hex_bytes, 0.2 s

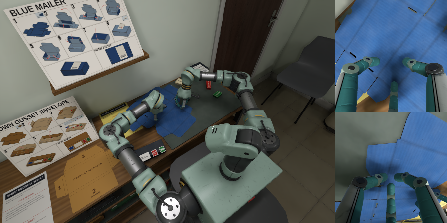R 38 817 720, -20 97 -14, -80 -24 -54, 17, tips 0 -18 146, 14 8 146, -14 8 146. L -128 808 670, -10 91 40, 92 -7 39, 65, tips 0 36 146, 31 -18 146, -46 -18 148. Base. Camera 862, -5 77 64, 100 6 0

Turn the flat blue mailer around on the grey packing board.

6827EF879800800800D5D80080080080080080080080080069374F7DA8008008009868008008008008008008AA8017EA800800800
